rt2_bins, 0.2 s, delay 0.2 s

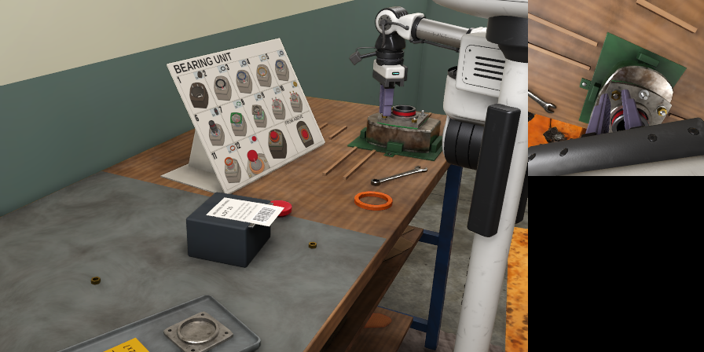R 701 -315 949, 0 0 -100, 85 -53 0, 19. Base. Camera -245 845 1360, 72 -58 -38, -63 -78 0

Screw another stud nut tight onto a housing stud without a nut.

0 128 128 126 128 127 168 212 128 128 128
